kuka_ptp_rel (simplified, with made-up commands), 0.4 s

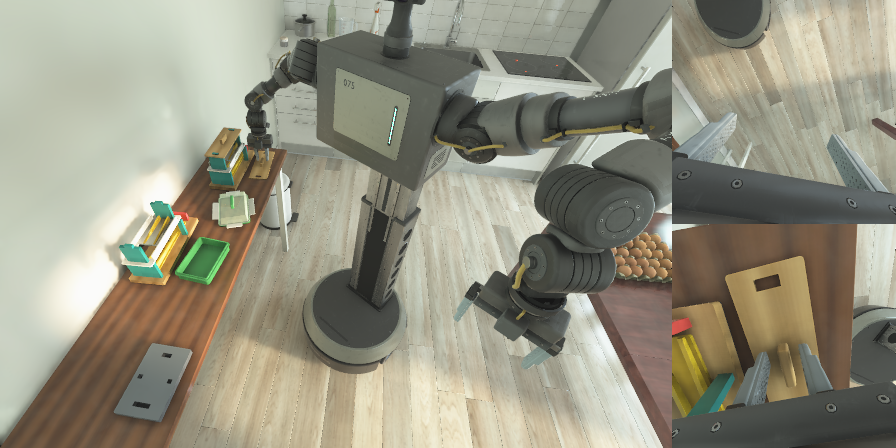R joints 117 134 -147 77 -51 -10 -1, -16 -680 32, 0 0 -100, -64 77 0, 36. L joints -17 128 6 124 -57 22 138, 377 480 432, 0 0 -100, 0 100 0, 110. Torso joints 917. Base. Camera 744 412 936, -54 -43 -72, -66 75 5

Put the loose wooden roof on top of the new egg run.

R: PTP_REL {A1 1.86, A2 1.04, A3 0.37, A4 -1.48, A5 -0.82, A6 -0.84, A7 -2.02}
R: GRIP(0.0)
L: PTP_REL {A1 0.13, A2 0.09, A3 0.01, A4 -0.09, A5 -0.07, A6 0.22, A7 -0.06}
SET_torso({t1 -1.3})
